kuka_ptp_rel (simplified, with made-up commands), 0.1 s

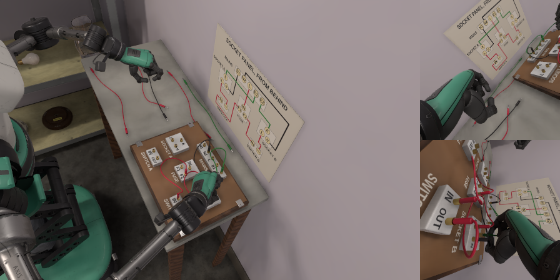R joints 120 87 -110 107 114 -29 -77, 593 -347 73, 65 -11 -75, 34 93 15, 0, tips 15 36 105, 19 53 107, 6 45 63, -10 43 56, -22 41 51. L joints 86 48 -56 120 53 -71 42, 563 71 163, 27 -13 -95, -86 40 -30, 5, tips 17 -32 106, 18 -61 107, 7 -43 75, -10 -40 66, -22 -39 60. Torso joints 152. Base. Camera 312 -644 900, 35 46 -82, 87 -48 10

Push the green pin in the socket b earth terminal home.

R: PTP_REL {A1 0.21, A2 0.11, A3 0.28, A4 0.14, A5 -0.14, A6 -0.49, A7 0.45}
R: SET_thumb({thumb_x -0.4, thumb_y -5.5, thumb_z 2.0})
R: SET_index({index_x -1.4, index_y 7.5, index_z 2.0})
R: SET_middle({middle_x 0.0, middle_y -0.5, middle_z 3.7})
R: SET_ring({ring_x 0.0, ring_y -0.2, ring_z 2.5})
R: SET_little({little_x 0.5, little_y -1.0, little_z 2.0})
L: PTP_REL {A1 -0.02, A2 0.08, A3 0.04, A4 0.08, A5 0.03, A6 0.02, A7 0.01}
L: GRIP(4.9)
